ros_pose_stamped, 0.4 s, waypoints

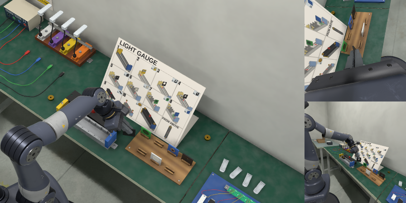R 471 30 134, 46 -39 -80, -65 -76 1, 4. Base. Camera -32 -671 1536, 38 45 -81, 84 -54 9
pose: {position: {x: 0.4710, y: 0.0301, z: 0.1336}, orientation: {x: 0.890, y: -0.326, z: 0.298, w: 0.112}}
gripper: {position: 0.0036}
base: {forward: 0.0000, left: 0.0000, turn_left: 0.000}

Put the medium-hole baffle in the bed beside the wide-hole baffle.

pose: {position: {x: 0.4146, y: 0.1246, z: 0.1333}, orientation: {x: 0.943, y: -0.097, z: 0.316, w: 0.032}}
gripper: {position: 0.0000}
base: {forward: 0.0000, left: 0.0002, turn_left: 0.000}
